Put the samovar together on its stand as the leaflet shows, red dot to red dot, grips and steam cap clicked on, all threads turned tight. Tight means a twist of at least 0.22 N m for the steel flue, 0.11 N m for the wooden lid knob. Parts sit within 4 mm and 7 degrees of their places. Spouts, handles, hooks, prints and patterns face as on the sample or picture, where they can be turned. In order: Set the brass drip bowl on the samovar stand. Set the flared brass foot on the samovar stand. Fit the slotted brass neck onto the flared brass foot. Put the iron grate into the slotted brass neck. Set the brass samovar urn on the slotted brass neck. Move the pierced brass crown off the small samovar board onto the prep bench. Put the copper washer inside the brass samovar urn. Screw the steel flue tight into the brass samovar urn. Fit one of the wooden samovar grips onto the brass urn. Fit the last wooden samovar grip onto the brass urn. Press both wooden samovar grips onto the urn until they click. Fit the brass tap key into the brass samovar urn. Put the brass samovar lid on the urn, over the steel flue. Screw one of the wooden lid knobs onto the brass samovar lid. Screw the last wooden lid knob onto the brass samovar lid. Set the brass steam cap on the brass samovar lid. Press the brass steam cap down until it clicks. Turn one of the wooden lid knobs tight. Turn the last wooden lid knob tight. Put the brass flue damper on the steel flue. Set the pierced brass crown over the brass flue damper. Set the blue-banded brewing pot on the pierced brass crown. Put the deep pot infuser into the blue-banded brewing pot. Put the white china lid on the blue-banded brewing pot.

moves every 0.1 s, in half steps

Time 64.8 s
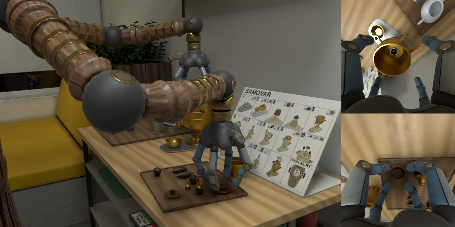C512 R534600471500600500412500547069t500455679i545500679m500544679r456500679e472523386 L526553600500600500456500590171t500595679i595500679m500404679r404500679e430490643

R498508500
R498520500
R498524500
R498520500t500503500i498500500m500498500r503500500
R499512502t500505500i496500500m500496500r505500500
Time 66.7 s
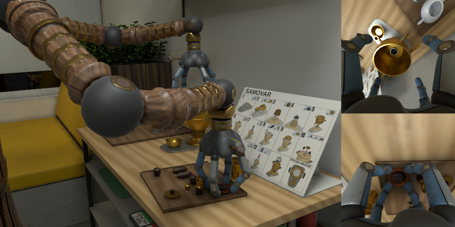C512 R534606471500600500412500547054t500464678i537500678m500537678r464500678e471526387 L526553600500600500456500590177t500598679i603500678m500402679r397500678e430490643

Lt500511500i541500483m500488500r462500486
Lt500510500i532500485m500490500r466500482
Li518500489m500495500r481500487
Li508500494
Li505500495r496500497
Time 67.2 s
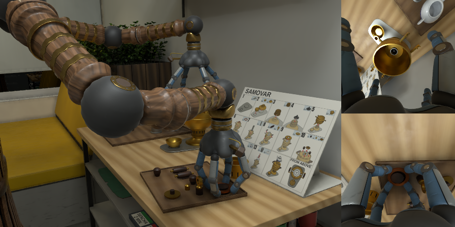C512 R534606471500600500412500547054t500464678i537500678m500537678r464500678e471526387 L526553600500600500456500590195t500610679i642500661m500390679r356500659e430490643

Li504500497
R497488503 L496496501498500499500t500494500m500506500
R497472505 L497494503496500499500t500488500m500511500
R498458517502500501500 L495492505493500497500t500489499m500511499
R497450540507498503500 L493490506493500496500t500492499m500511499
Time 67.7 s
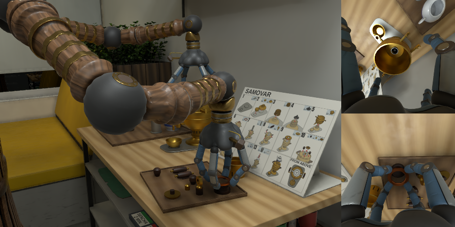C512 R534601472500600501412499547054t500464678i537500678m500537678r464500678e472524387 L526552601501600497456503590179t500599679i646500658m500401679r354500658e429491644

R495450565509498504500 L494488508490500494500t500494500m500511500
R495450583512498505500 L495486505486500493500t500495500m500512500
R495452592514496507500 L494486508484500493500t500494500m500513500
R495452594516496508500e543496551 L494486508484500492500t500493500m500512500e477510518
R495452594516496508500 L493484506483500490500t500492500m500512500
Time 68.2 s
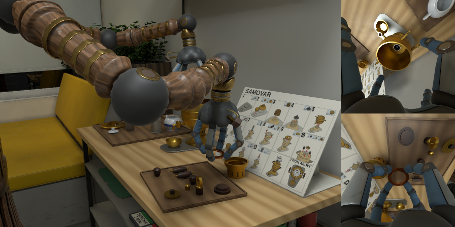C512 R533587495494599513411489544054t500464678i537500678m500537678r464500678e482523398 L525548602507599485456517588150t500589679i646500658m500419679r354500658e422494649

R495450592518496508500 L492484508481500490500t500492500m500512500
R495452594520496508500 L492486508479500491500t500492500m500512500
R495452594520496508500 L494484508481500490500t500492500m500512500
R493454594520496508500 L493486506481500490500t500491500m500512500
R495454594520496508500e529500555 L493486506481500490500t500491500m500512500
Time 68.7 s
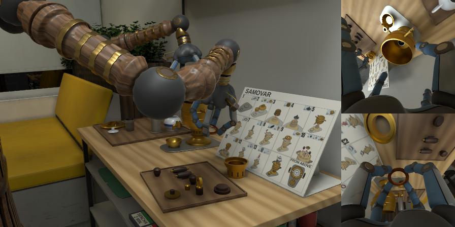C512 R532573525484594531411473536054t500464678i537500678m500537678r464500678e491524412 L524544603517593466459538583116t500574679i646500658m500439679r354500658e414500653

R495452594520496508500e529496555 L494486508481500490500t500491500m500512500
R497452591520498508500e526500556 L493486506479500491500t500489500m500512500
R495452592522498507500e522502558 L493486506479500491500t500488500m500512500
R495452594522496507500e521500561 L493486506481500490500t500488500m500512500
R495452594520496506500e521498563 L493486506482500492500t500487500m500512500
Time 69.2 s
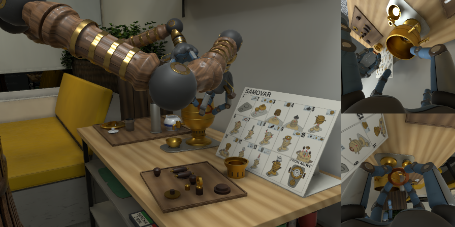C512 R532560551476585547412460526054t500464678i537500678m500537678r464500678e498523427 L523540604525583450463556574080t500557679i646500658m500457679r354500658e406508655

R495454592520498506500e519498563 L495486505482500492500t500487500m500512500
R495454592520498506500e517496564 L495486505484500492500t500487500m500512500
R495454592517498504500e518492568 L495486505486500493500t500487500m500512500
R496456589515498505500e516490568 L495486503488500493500t500487500m500512500
R495458583515500505500e513490565 L495488503488500495500t500487500m500506500
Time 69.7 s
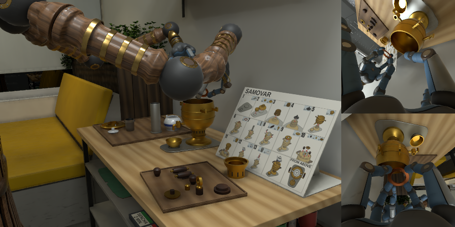C512 R531547578470575559414452517054t500464678i537500678m500537678r464500678e503521445 L523536606530573439468568566041t500535679i646500658m500474679r354500658e402514655

R493466574513500503500e509490557 L496488501491500496500t500487499m500505499
R494478561510500500500e508492550 L499488496t500498499m500504499
R493492547506500501500 L500492490t500495497i498500501m500511495r502500502
R491504531 L501500487t500495500i500500499m500501500r500500499
R492508516 L502504491t500497501m500498501
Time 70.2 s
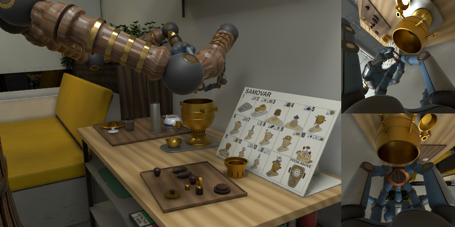C512 R530544592468571563415450514054t500464678i537500678m500537678r464500678e505519457 L523535605531571437468570564023t500525677i641500662m500482677r355500659e401516655

R495506505 Lt500498501r499500499
Lt500498499i505500496m500503499
Lt500493496i502500499m500512494r500500499
Lt500499501i503500497m500499501r496500496
Lt500501502i504500496
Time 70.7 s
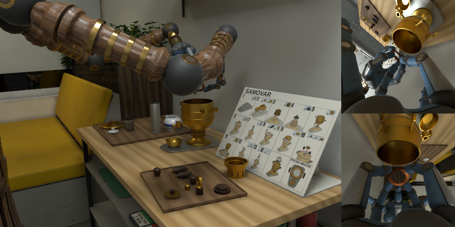C512 R529545593469571563415450514054t500464678i537500678m500537678r464500678e505520457 L523535604531571437468570564018t500521678i642500661m500483677r359500662e401516655

Lr497500497
Lr497500497
hold
Lm500499500r494500494
L499498496
R499498496 L499498494
R499498494
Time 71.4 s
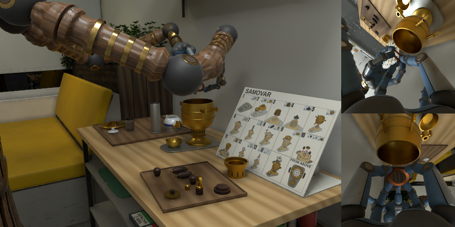C512 R529545592469571563415450514054t500464678i537500678m500537678r464500678e505520457 L523535604531571437468570564025t500522679i646500657m500478679r360500663e402516655

hold
hold
hold
L502506491500500498500
L506512482
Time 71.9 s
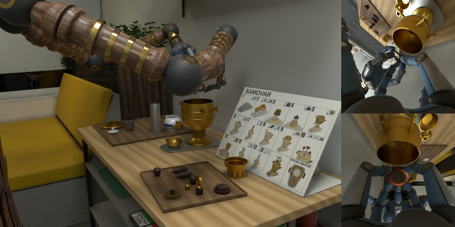C512 R529545592469571563415450514054t500464678i537500678m500537678r464500678e505520457 L524536603531571437469571563025t500522679i646500657m500478679r360500663e402517654

L507516478498502499500
L507516478t500497500m500503500
L506512482500500498500t500494500m500505500
L505508485m500505500
Lt500494500m500506500
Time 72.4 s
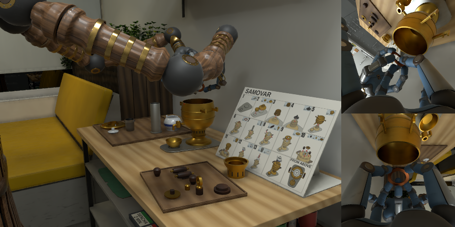C512 R529545592469571563415450514054t500464678i537500678m500537678r464500678e505520457 L526540598532570436470572563015t500517679i646500657m500482679r360500663e403520652

L499500496t500494500m500506500
Lt500494500m500506500
Lt500494499m500506499
Lt500499499m500506499
Lt500498499m500503499
Lt500494497i498500502m500506496r495500496
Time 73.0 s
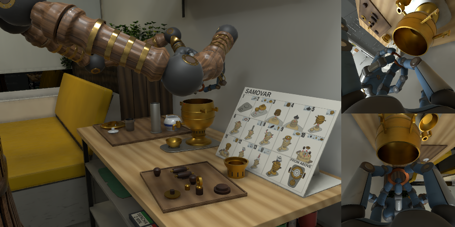C512 R529545592469571564415450514054t500464678i537500678m500537678r464500678e505520457 L526540598532570436470572563002t500512680i646500657m500490679r360500663e403520652

Lt500489495i493500506m500511493r499500499
Lt500487493i492500506m500514491r504500503
L498498499i492500506r508500506
Lt500489493i492500506r506500505
Li492500505r503500502
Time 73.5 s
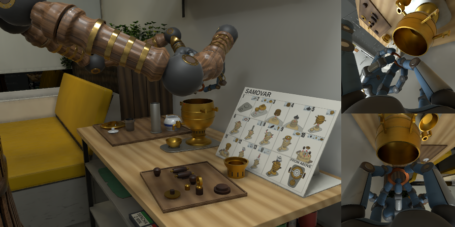C512 R529545592469571564415450514054t500464678i537500678m500537678r464500678e505520457 L526540598532570436470572563000t500510679i636500665m500490678r369500670e403520651

Rr519500492 Li492500505r501500501
Li492500505
Rt500510496i485499494m500484494r514500495 Li492500505r503500502
R498498499t500503498i495500498m500495498r505500498 Li492500504r502500501
R499496496t500499500i501500500m500501500r499500500 Li492500504
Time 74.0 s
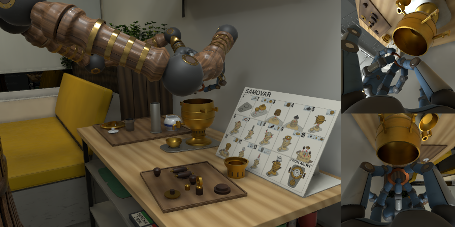C512 R529545592469571564415450514054t500464678i537500678m500537678r463500678e505520457 L526540598532570436470572563000t500510679i625500672m500491678r371500671e403520651

Rt500499500i501500500m500501500r499500500 Li493500504r502500501
Rt500499500i502500500m500501500r499500500 Lr504500502
Rt500498500i502500500m500502500r498500500
R500496498t500494500i506500500m500506500r494500500 Li498500501r504500502
R502488491t500492500i507500500m500508500r492500500 Lr504500502
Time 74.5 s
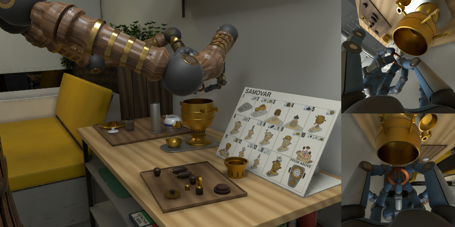C512 R530544592469571563415450514063t500459678i541500678m500542678r459500678e505520456 L526540598532570436470572563000t500510679i617500677m500490678r376500674e403520651

R506480482m500506500
R510470471i503500501 Lr504500502
R513462466t500498501i502500501m500501501
R514460466e511476485
R512468471 Lr502500501e504492501
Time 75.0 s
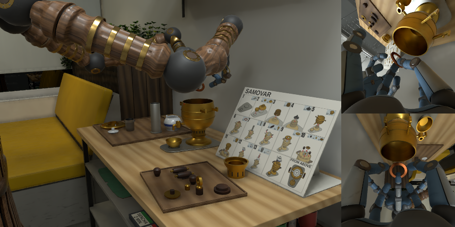C512 R533536584469571564415450514076t500452679i548500679m500548679r453500678e506516452 L526540598532570436470572563000t500510679i616500677m500490678r381500676e403520651

R507482484
R499492496
hold
hold
R501492494 L499500496504500501500
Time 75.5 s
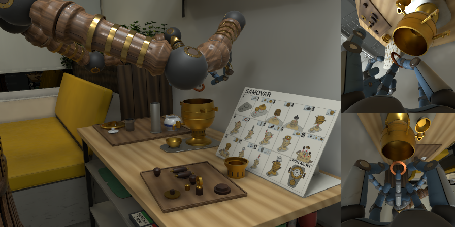C512 R534534583469571563415450514076t500452679i548500679m500548679r453500678e507515450 L526540598532570436470572563000t500510679i616500677m500490678r382500676e403519652

R503486485t500504500i497500500m500496500r502500501 L501504494509500504500
R500494475501500496500t500509500i491500500m500491500r507500501 L502508489514500507500
R494508465501498494500t500512500i488500500m500488500r511500500 L503512487516500508500
R488516447502498489500t500503499i497500499m500496499r504500499 L505518485521500511500
R484520432502498483500t500506498i492500497m500491497r509500497 L507520484526500514500
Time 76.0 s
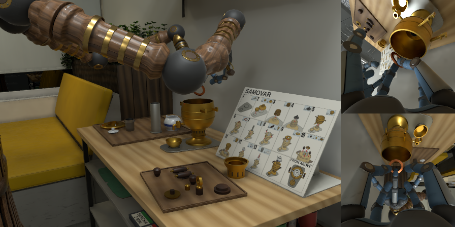C512 R534535574472572564412454513056t500462679i538500679m500538679r461500679e504518443 L527544596526580446465560572000t500510679i616500677m500490678r382500676e409513652

R480526416503498477500t500503500i496500500m500497500r504500500e467534423 L506520480530500513500
R480530408502496473500t500503499i496500499m500496499r504500499e459534413 L506520482530498513500
R479532404501494471500t500505498i492500497m500492497r507500497e451538413 L505520485528498514500
R477532405501494469500t500499500i501500500m500501500r499500500e443540417 L503522487528500514500
R478532407499496469500t500502500i497500500m500497500r503500500e436540421 L504522489526500512500
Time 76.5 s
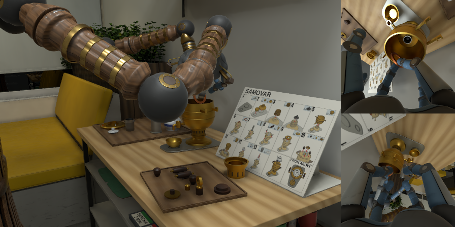C512 R529544549490575565403480509044t500467677i531500676m500531676r468500676e490529418 L529552592514594470459533585000t500510679i616500677m500490678r382500676e421502647

R479532410497496472500t500505499i494500498m500493498r507500498e433536427 L504522491521500509500
R479528421499496478500t500508497i489500496m500488496r512500496e436530439 L500534492512500505500
R483524430498496484500t500497501i504500502m500505502r496500502 L501544494
R487520444498498490500t500494503i508500504 L499542496e504514491
R488514460499498496500i509500504r491500504 L498534500
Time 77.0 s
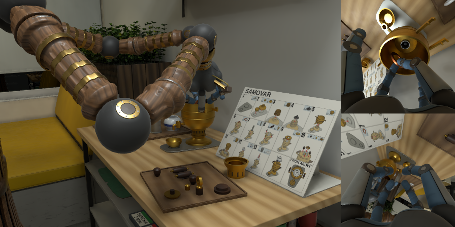C512 R525551528504576565400499507044t500467678i531500677m500531677r469500677e471539401 L530562590510597479457523587000t500510679i616500677m500490678r382500676e426502643

R493506477498498499500 L498524500
L498516500
L498508500
hold
hold
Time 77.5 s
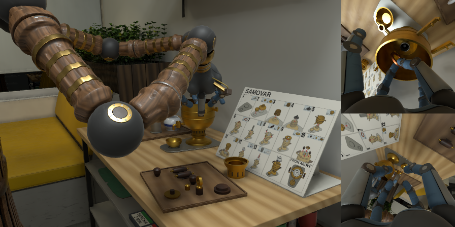C512 R524552525504577564400500506049t500465679i535500679m500534679r466500679e469539399 L530566590510597479457523587000t500510679i616500677m500490678r382500676e425504642

hold
L496496501
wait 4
L496498501
R497500503 L497498503
hold
hold
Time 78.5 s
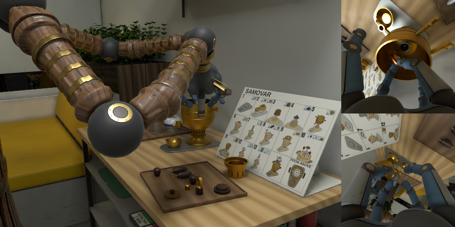C512 R524553525504577564400500506049t500465679i535500679m500534679r466500679e470539399 L530566590510597479457523587000t500510679i616500677m500490678r382500676e425504642

hold
L496508501
L496518501
L496522501
L496524501
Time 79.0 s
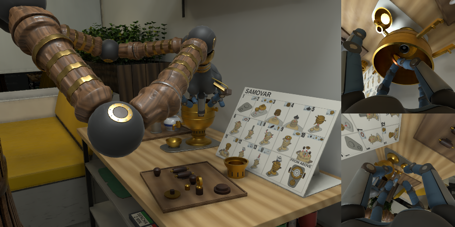C512 R524553525504577564400500506049t500465679i535500679m500534679r466500679e470539399 L530570591510597479457523587000t500510679i616500677m500490678r382500676e425506642

L496526501
L497522503
L495516503
L495512503t500492496m500511494r501500500
L497506503t500497499m500504498
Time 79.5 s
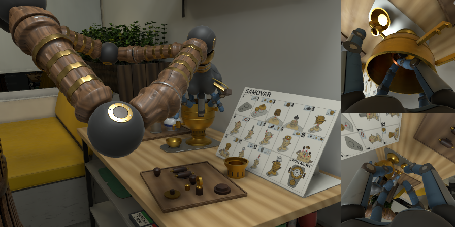C512 R524553525504577564400500506049t500465679i535500679m500534679r466500679e470539399 L530576591510597479457523587000t500510679i616500677m500490678r382500677e424509641

Lt500501500m500499500r499500500
Lm500499500r499500500
Lt500502499m500498499
hold
hold
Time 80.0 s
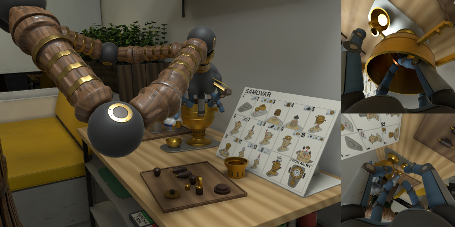C512 R524553525504577564400500506049t500465679i535500679m500534679r466500679e470539399 L530576591510597479457523587005t500513679i616500677m500488678r382500676e424509641

hold
L496500501
L495500503505500503500
L495502505512500505500
L495502505514500507500
L495500505516500507500
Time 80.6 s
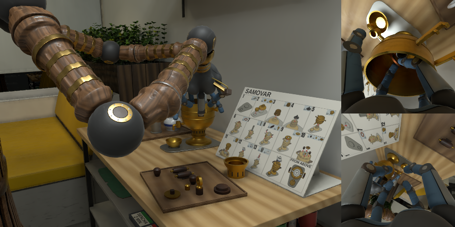C512 R524553525504577564400500506049t500465679i535500679m500534679r466500679e470539399 L529577592507599486456515589006t500513679i616500677m500487678r382500676e427507639

L494500508516500507500i502500499r498500499e527472485
L493502506514500507500e527476483
L496500507512500507500
L495500503510500506500
L497498503507500503500
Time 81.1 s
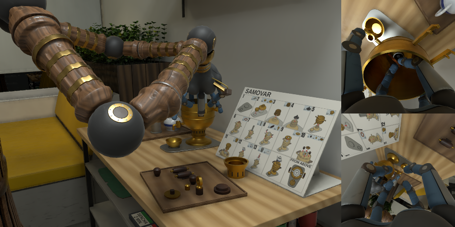C512 R524553525504577564400500506049t500465679i535500679m500534679r466500679e470539399 L528577594500600499456501590006t500513679i618500676m500487678r380500676e432502636

L497496503
L496486501
L496472501
L498456500
L498446500i508500496r493500496
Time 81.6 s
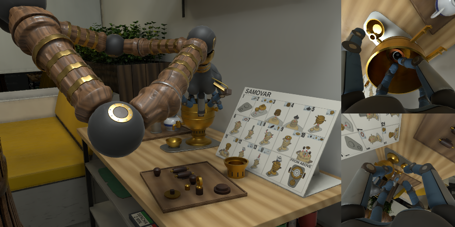C512 R524553525504577564400500506049t500465679i535500679m500534679r466500679e470539399 L528573594500600500456500590006t500513679i618500676m500487678r380500676e432499637

L496444501i516500491r485500491
L496446501i517500490m500500501r484500490
L498452500i516500489r486500490e506472501
L498460500i513500490r489500491
L498470500i509500492r491500493
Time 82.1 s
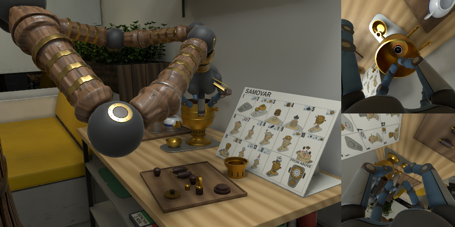C512 R524553525504577564400500506049t500465679i535500679m500534679r466500679e470539399 L528559594500600500456500590006t500513679i638500664m500487679r362500664e433492638

L496478501i506500495r494500495
L496486501
Lr499500499
hold
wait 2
Lt500505502i498500501m500495501r501500501
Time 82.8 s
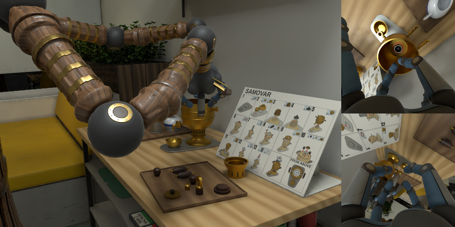C512 R524553525504577564400500506049t500465679i535500679m500534679r466500679e470539399 L528555594500600500456500590006t500513679i646500657m500487679r354500658e433491638

Lt500528509i490500508m500472508r509500508
Lt500556510i478500515m500437508r522500515
Lt500575501i470500518m500425502r531500518
Lt500561494i474500513m500432492r527500513
Lt500541490i484500507m500458490
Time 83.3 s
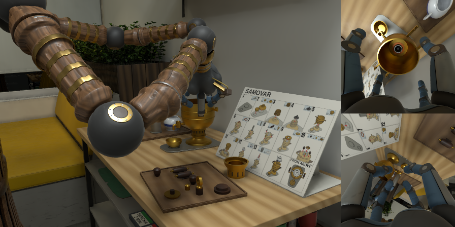C512 R524553525504577564400500506049t500465679i535500679m500534679r466500679e470539399 L528555594500600500456500590174t500597684i613500677m500404683r387500677e433491638

hold
Li498500501
hold
L497498503500498500500t500494500i496500500m500503500r504500500
L491490506500490500500t500485499i491500500m500509500r509500500
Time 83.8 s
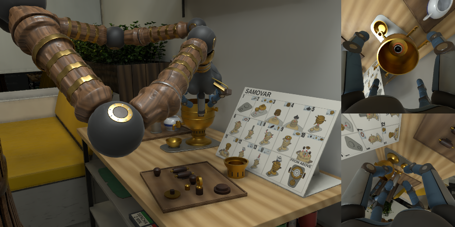C512 R524553525504577564400500506049t500465679i535500679m500534679r466500679e470539399 L528555594500600500454500589192t500605679i607500679m500393679r393500679e433491638

L482482512500478498500t500488499i488500500m500512500r513500500
L473482523500466498500t500492499i488500500m500512500r512500500
L462490532500456500500t500496500i488500500m500512500r512500500e472506527
L457498537499444502500t500496500i488500500m500512500r512500500e468512528
L456502539499438502500t500495500i488500500m500512500r512500500e467518526
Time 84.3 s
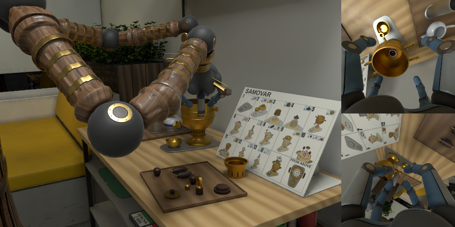C512 R524553525504577564400500506049t500465679i535500679m500534679r466500679e470539399 L520553602500600500422500562159t500592679i588500679m500413679r413500679e426493645

L457504537500436500500t500493500i488500500m500512500r512500500e465524525
L459502534500434500500t500492500i488500500m500512500r512500500e466522522
L461502534500434500500t500491500i488500500m500512500r512500500e468520520
L461504534500434502500t500491500i488500500m500512500r512500500e469520518
L463504533499434502500t500491500i488500500m500512500r512500500e469522516
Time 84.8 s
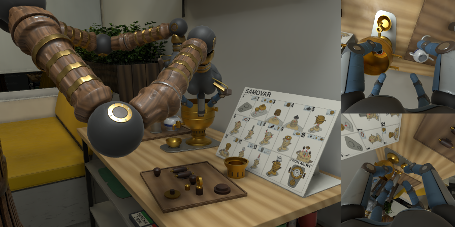C512 R524553525504577564400500506049t500465679i535500679m500534679r466500679e470539399 L509554612500600500400500503127t500579679i569500679m500431679r431500679e415499653

L464502531498434500500t500491500i488500500m500512500r512500500e470506520
L464502531500434500500t500491500i488500500m500512500r512500500e467488526
L463502533500434502500t500489500i488500500m500512500r512500500e468496522
L462502532500436502500t500488500i488500500m500512500r512500500e468514514
L464502531500436500500t500488500i488500500m500512500r512500500e467502518
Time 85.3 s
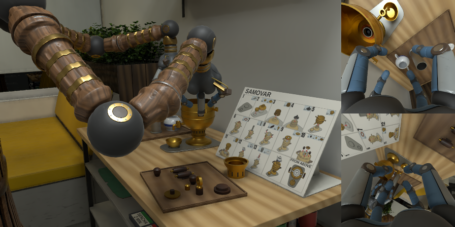C512 R524553525504577564400500506049t500465679i535500679m500534679r466500679e470539399 L500555621500600500418500442093t500562679i551500679m500449679r449500679e405500659

R498498500 L464504531500434500500t500488500i490500500m500505500r510500500e466488522
L463504533500434500500t500488500i495500500m500505500r505500500e465498518
L462504532498434500500t500488500i497500500m500504500r503500500e464514513
L461506534498434500500t500499500i496500499m500505499r504500499e464514513
L459508534500434500500t500494498i486500496m500514496r514500496e461492519
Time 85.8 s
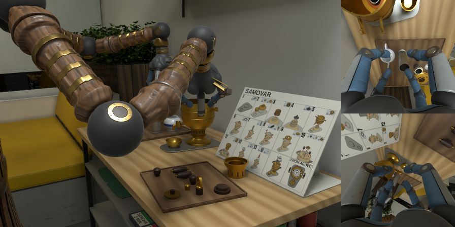C512 R524553525504577564400500506049t500465679i535500679m500534679r466500679e470539399 L490557630501600500470500405070t500548679i542500678m500458678r458500678e393501665

L457510537500436502500t500496500i499500500m500501500r500501500e461494517
L459512534500440500500t500493499i494500498m500507498r506500498e462510511
L462518532500446500500t500501501i507500502m500494502r493500502e462526505
L470522528500454500500t500500501e469526501
L476526520500464500500e477522499
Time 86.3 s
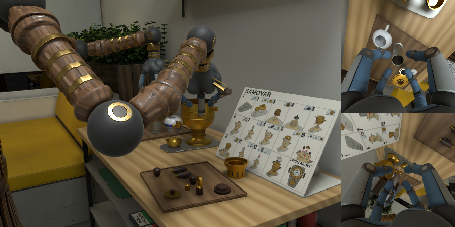C512 R524552525504577564400500506049t500465679i535500679m500534679r466500679e470539399 L480562639501600500522500402065t500543679i542500679m500459679r459500678e381504668

L482526512500480500500
L489522507500492500500
L494514501
hold
hold
hold
